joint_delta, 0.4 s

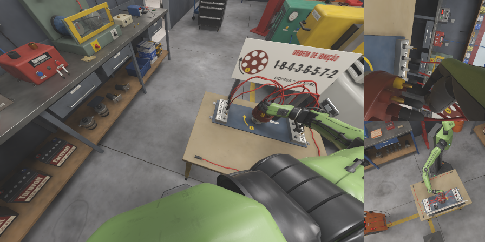R joints -27 74 56 57 -6, 418 -618 166, 86 -25 -45, 30 95 5, 0, tips 6 49 117, 15 61 125, 6 44 65, -10 42 58. Torso joints 776. Base. Head -18 56. Camera 119 -18 699, 53 -18 -83, -31 -95 0

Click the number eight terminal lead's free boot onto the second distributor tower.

R488508504513493523t509472507i500513499m500499509r500499508 B500500499
